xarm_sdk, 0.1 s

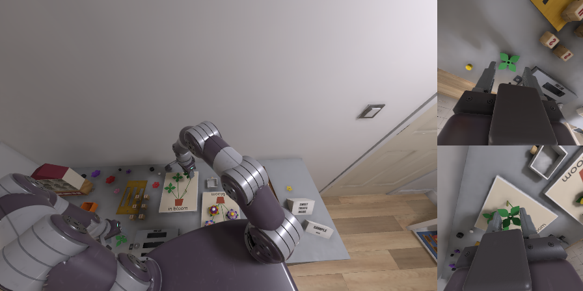R 488 5 111, -1 0 -100, -88 -47 1, 41. L 292 380 55, 0 0 -100, 17 -99 0, 59. Base. Head -17 50. Camera 17 -21 876, 62 -19 -76, -30 -96 0
right.set_servo_cartesian([488.4, 5.0, 110.9, 179.6, 0.0, -62.0])
right.set_gripper_position(372)
left.set_servo_cartesian([292.3, 380.3, 54.5, 180.0, -0.1, 9.8])
left.set_gripper_position(536)
base.move(0.0, 0.0, 0.0)
head.move(-17.2, 49.8)

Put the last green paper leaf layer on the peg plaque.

right.set_gripper_position(369)
left.set_servo_cartesian([290.9, 383.8, 33.5, 180.1, -0.1, 9.8])
base.move(0.1, 0.1, 0.0)
head.move(-17.1, 49.8)
